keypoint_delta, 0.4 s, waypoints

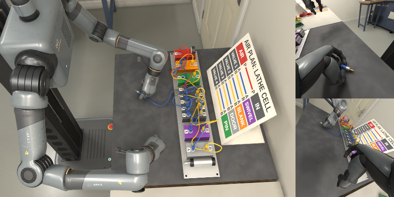R -28 1016 390, 0 100 1, 54 -1 84, 39, tips 17 8 115, 27 84 117, 6 44 75, -13 40 66. L -93 1133 748, -46 88 8, -2 -11 99, 2, tips 9 -32 108, 25 -57 111, 6 -45 64, -13 -42 57. Base. Camera 1137, -4 84 54, 100 5 0

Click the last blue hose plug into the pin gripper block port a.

R500500500498500496502500504t500500500i500500500m500500500r500500500 L500498500500498512500501487t508506500i502489498m500500510r500502509 B500500500
